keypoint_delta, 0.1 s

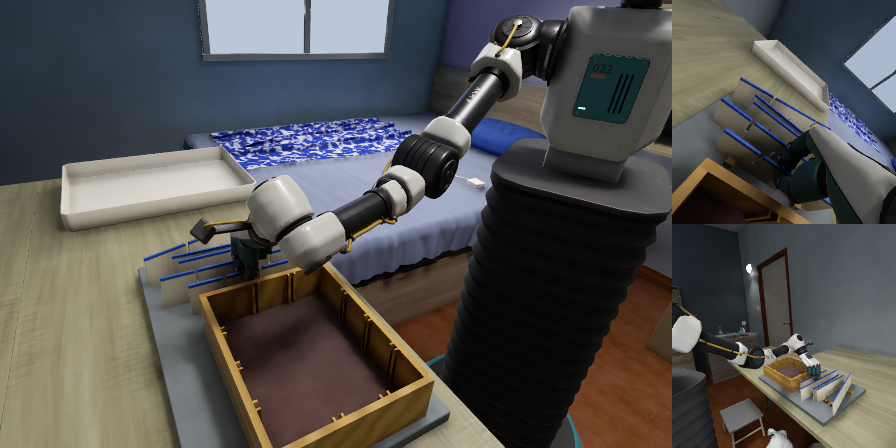R -136 435 583, -3 100 6, -50 -7 87, 0, tips 15 40 124, 24 54 125, 6 53 125, -10 40 63, -21 39 57. Base. Camera 512, 2 48 87, 100 -5 0

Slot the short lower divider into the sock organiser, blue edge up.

R500493500503501496498500504t502516494i498492497m499491496r500500498l501500499 B500500500
